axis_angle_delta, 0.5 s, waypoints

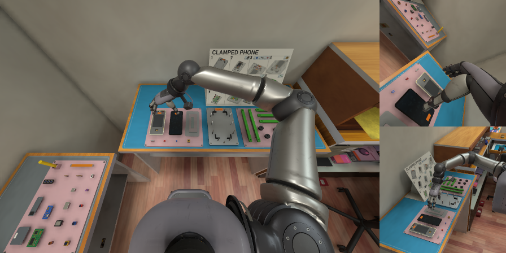R 437 99 186, 0 1 -100, 0 100 1, 81, tips 13 -10 103, 18 89 104, 3 90 105, -11 90 102. Base. Head 0 59. Camera 119 -2 603, 52 0 -86, 0 -100 0

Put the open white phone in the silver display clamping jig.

position: 7.4 6.5 -9.1; rotation: -0.05 -0.03 1.00 4.8; thumb: 0.0 0.1 0.0; index: 0.0 0.0 0.0; ring: 0.0 -0.1 0.0
base: 0.0 0.0 0.0
